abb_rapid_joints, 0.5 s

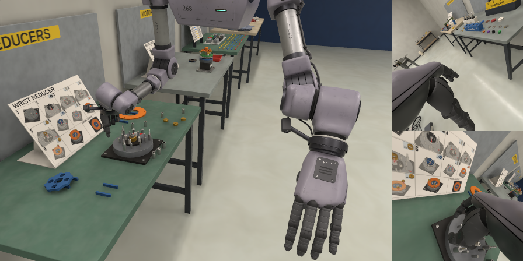R joints -16 0 99 -26 -109 132, 224 -362 131, 2 0 -100, -71 -71 -2, 22, tips 15 21 124, 23 72 125, 5 43 74, -11 40 66, -27 38 59. L joints 22 23 86 23 -72 -2, 593 425 300, 0 0 -100, -100 0 0, 96, tips 15 12 123, 26 -105 124, 5 -106 125, -16 -106 122, -40 -102 103. Torso joints 732. Base. Camera 1033 405 692, -81 -36 -46, -42 91 3
T_ROB_R: MoveAbsJ [-15.6,0.0,99.1,-26.4,-108.6,132.4], vmax, fine, tool0;
T_ROB_R: g_MoveTo 22.0;
T_ROB_R: Set_thumb [14.8,20.9,124.0];
T_ROB_R: Set_index [22.7,72.2,125.4];
T_ROB_R: Set_middle [5.0,43.5,73.7];
T_ROB_R: Set_ring [-11.3,40.0,65.8];
T_ROB_R: Set_little [-27.1,37.8,59.0];
T_ROB_L: MoveAbsJ [22.4,23.0,86.2,23.4,-71.9,-1.6], vmax, fine, tool0;
T_ROB_L: g_MoveTo 96.0;
T_ROB_L: Set_thumb [15.0,12.0,123.1];
T_ROB_L: Set_index [25.9,-105.4,124.4];
T_ROB_L: Set_middle [5.0,-106.2,125.3];
T_ROB_L: Set_ring [-16.1,-106.3,121.7];
T_ROB_L: Set_little [-39.7,-102.0,103.2];
Set_torso [731.6];
Set_base [0.0,0.0,0.0];

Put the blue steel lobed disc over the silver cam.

T_ROB_R: g_MoveTo 22.4;
T_ROB_R: Set_thumb [15.0,21.4,124.0];
T_ROB_R: Set_index [22.6,72.1,125.4];
T_ROB_R: Set_middle [5.0,43.5,73.8];
T_ROB_R: Set_ring [-11.5,40.3,65.7];
T_ROB_R: Set_little [-27.3,37.8,58.9];
T_ROB_L: MoveAbsJ [22.5,22.9,86.1,23.4,-71.9,-1.6], vmax, fine, tool0;
Set_base [23.5,-10.7,0.0];
